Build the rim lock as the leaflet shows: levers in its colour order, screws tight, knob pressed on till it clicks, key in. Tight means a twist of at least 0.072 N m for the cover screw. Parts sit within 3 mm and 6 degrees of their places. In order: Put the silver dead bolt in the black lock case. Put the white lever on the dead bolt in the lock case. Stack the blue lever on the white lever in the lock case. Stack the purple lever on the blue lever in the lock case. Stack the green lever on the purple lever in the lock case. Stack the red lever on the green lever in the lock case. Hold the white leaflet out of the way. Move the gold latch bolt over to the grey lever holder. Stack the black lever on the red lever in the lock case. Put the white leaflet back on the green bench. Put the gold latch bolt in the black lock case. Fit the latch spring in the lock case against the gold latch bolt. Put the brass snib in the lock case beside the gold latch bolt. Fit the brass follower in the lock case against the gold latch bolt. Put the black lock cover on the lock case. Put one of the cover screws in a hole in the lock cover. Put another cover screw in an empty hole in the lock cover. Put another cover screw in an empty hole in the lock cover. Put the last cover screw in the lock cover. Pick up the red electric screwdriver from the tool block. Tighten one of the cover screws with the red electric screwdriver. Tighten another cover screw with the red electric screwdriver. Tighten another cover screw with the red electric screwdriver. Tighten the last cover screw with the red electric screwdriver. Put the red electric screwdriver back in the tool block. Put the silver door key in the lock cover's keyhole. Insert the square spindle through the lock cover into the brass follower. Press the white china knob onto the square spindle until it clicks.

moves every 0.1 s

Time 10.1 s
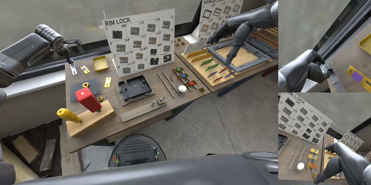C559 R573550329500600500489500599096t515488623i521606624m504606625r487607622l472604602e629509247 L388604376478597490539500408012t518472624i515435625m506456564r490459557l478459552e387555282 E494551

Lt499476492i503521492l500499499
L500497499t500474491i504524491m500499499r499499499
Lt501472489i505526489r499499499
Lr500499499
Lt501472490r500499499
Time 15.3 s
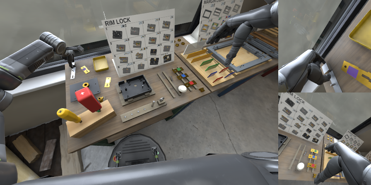C559 R573550329500600500489500599096t515488623i521606624m504606625r487607622l472604602e629509247 L389613376476596488526494404024t514480625i515427625m506456568r490459560l479461554e388559282 E494551

Lm500500505r500500503l501501503
Lm500501504r500500502l501500502
Lm500500502r500500502l501500502
Lr500500502
Ll500500501
Ll500499501
Lr500501501
hold
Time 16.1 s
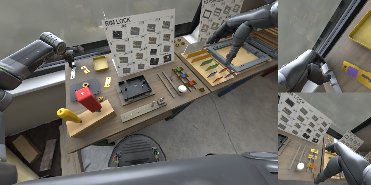C559 R573550329500600500489500599096t515488623i521606624m504606625r487607622l472604602e629509247 L389613376476596488526494404025t514481625i515426625m506456574r490460566l479461559e388559282 E494551

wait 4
L499498499502500498500
L499498499503500496500
L498499498504500492500e492499492
L498499498505500490500
L497498498506499488500
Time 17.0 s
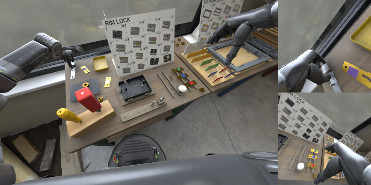C559 R573550329500600500489500599096t515488623i521606624m504606625r487607622l472604602e629509247 L388613376485599493526497403025t514481625i515426625m506456574r490460566l479461559e385558279 E494551

L498498498506499488500
L498499498505499491500
L498499498504500494500
L499499499502500496500
hold
